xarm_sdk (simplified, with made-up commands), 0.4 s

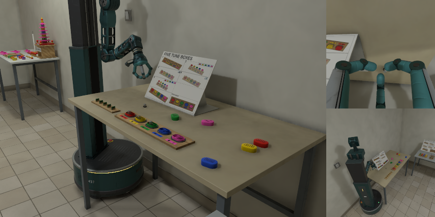R 346 -106 94, 20 9 -97, -40 92 0, 22, tips 0 -19 136, 16 9 136, -17 10 136. Base. Camera 970 -1752 495, -28 91 -32, 96 29 0
arm.set_servo_cartesian([345.7, -105.6, 94.0, 179.7, 12.9, -156.3])
arm.set_gripper_position(124)
arm.move_thumb(0.0, -19.1, 136.3)
arm.move_index(16.1, 9.3, 136.5)
arm.move_middle(-17.0, 9.8, 136.3)
base.move(0.0, 0.0, 0.0)

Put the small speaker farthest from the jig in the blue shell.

arm.set_servo_cartesian([381.0, -23.4, 69.7, 180.4, 3.9, -128.7])
arm.set_gripper_position(126)
arm.move_thumb(0.0, -19.8, 136.6)
arm.move_index(16.0, 9.8, 136.7)
arm.move_middle(-17.4, 9.4, 136.2)
